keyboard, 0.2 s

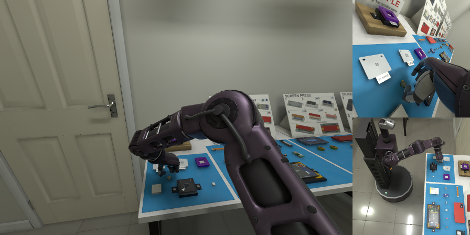R -29 378 386, -1 100 0, 85 0 53, 16, tips 14 20 91, 14 59 92, 6 37 62, -8 34 56, -18 33 50. Base. Camera 408, 0 35 94, 100 0 0

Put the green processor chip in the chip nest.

> f13
